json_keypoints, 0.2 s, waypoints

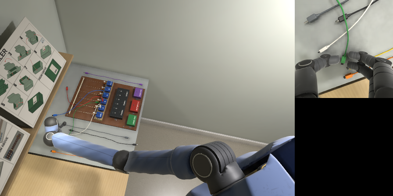R 607 -871 17, 0 1 -100, -44 90 1, 19, tips 0 -22 158, 15 20 160, -15 20 160. Base. Camera 505 -137 1557, -32 -45 -83, -90 42 12
{"arm": {"points": [607.2, -871.7, 136.9, 615.4, -888.7, 16.7, 598.0, -853.3, 17.0], "thumb": [0.0, -21.9, 158.4], "index": [15.2, 20.1, 160.4], "middle": [-15.2, 19.9, 159.9]}, "base": [0.0, 0.0, 0.000]}

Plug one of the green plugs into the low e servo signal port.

{"arm": {"points": [603.8, -874.2, 134.4, 611.8, -891.2, 14.2, 594.6, -855.7, 14.6], "index": [15.2, 20.2, 160.3], "middle": [-15.2, 19.7, 160.2]}}
